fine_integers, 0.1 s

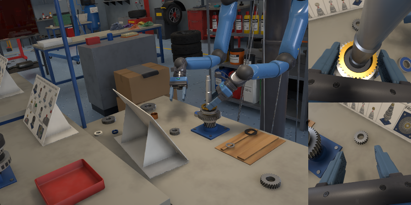R 648 -197 144, 66 39 -64, 50 -86 0, 57. L 639 -2 151, 49 -59 -64, -76 -64 0, 74. Base. Camera 1689 749 695, -63 -68 -37, -70 70 -11
64805,-19713,14441,-25714,-6919,-11950,5700,63870,-158,15075,23235,-10793,10830,7422,0,0,0

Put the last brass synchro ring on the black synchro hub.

64807,-19686,14463,-25714,-6921,-11953,5700,63801,-120,14538,23233,-10795,10834,6318,0,-5,1
